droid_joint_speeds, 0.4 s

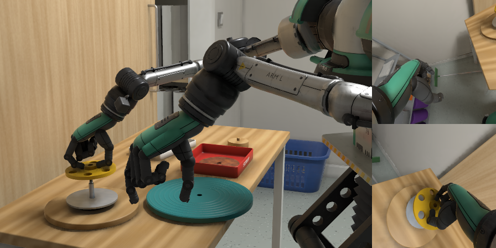R joints 64 49 -71 93 44 -60 49, 582 -208 901, -2 0 -100, 100 2 -2, 14, tips 17 27 106, 17 67 108, 6 45 63, -10 43 56, -22 41 51. L joints 63 71 -64 136 47 -77 65, 422 199 1000, 0 0 -100, -100 0 0, 40, tips 15 -9 124, 15 -85 126, 6 -44 74, -10 -40 66, -21 -39 60. Torso joints 306. Base. Camera 416 921 1292, -5 -97 -25, -100 5 -1

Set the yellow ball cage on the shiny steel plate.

[-0.03, -0.02, -0.01, -0.03, -0.04, 0.04, 0.01, 1.00, 0.000, 0.000, 0.000, 0.000, 0.000, 0.000, 0.000, 0.000, 0.000, 0.000, 0.000, 0.000, 0.000, 0.000, 0.000, 0.00, 0.00, 0.00, 0.00, 0.00, 0.00, 0.00, 0.58, 0.000, 0.000, 0.000, 0.000, 0.000, 0.000, 0.000, 0.000, 0.000, 0.000, 0.000, 0.000, 0.000, 0.000, 0.000, 0.000, 0.000, 0.000, 0.000]
